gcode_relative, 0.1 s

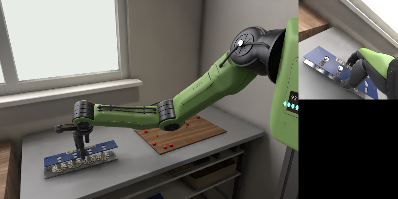R 490 -546 67, -1 0 -100, 3 -100 0, 55, tips 15 12 124, 23 81 126, 6 81 125, -10 38 61. Base. Camera 527 223 538, -36 -87 -34, -92 39 -1

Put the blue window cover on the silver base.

G91 G1 X1.0 Y-1.4 Z-0.2 A0.0 B0.0 C0.0 S40.2
